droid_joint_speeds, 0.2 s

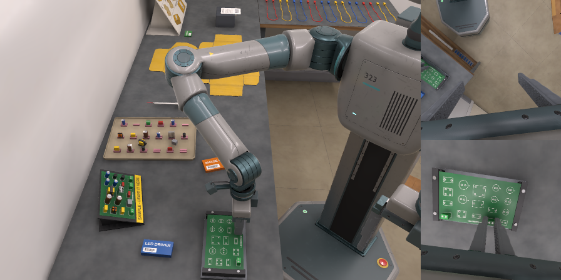R joints 91 36 -113 115 -99 69 130, 524 -163 44, 0 1 -100, -76 -65 0, 16. L joints 115 43 -95 106 111 -97 63, 559 227 362, 0 0 -100, 0 100 0, 128. Torso joints 699. Base. Camera 1044 204 992, -53 -50 -68, -69 73 1

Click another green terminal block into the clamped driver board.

[0.00, 0.00, 0.00, 0.00, 0.00, 0.00, 0.01, 0.77, 0.00, 0.00, 0.00, 0.00, 0.00, 0.00, 0.00, 0.00, 0.000, 0.000, 0.000, 0.00]
